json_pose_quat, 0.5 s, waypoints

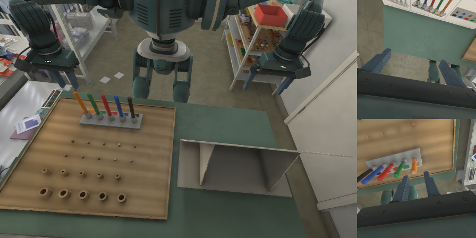R 435 -266 1004, -1 -1 -100, 2 -100 1, 34. L 393 396 1043, 0 0 -100, 0 -100 0, 110. Base. Camera 842 98 1420, -60 3 -80, -6 99 9
{"right": {"position": [0.435, -0.266, 1.004], "rotation": [0.005, 1.000, 0.009, -0.005], "gripper": 0.034}, "left": {"position": [0.393, 0.396, 1.043], "rotation": [0.000, 1.000, 0.000, 0.000], "gripper": 0.110}, "base": [0.000, 0.000, 0.000]}

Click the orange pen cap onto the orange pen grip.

{"right": {"position": [0.410, -0.325, 1.051], "rotation": [0.005, 1.000, 0.008, -0.006], "gripper": 0.062}}
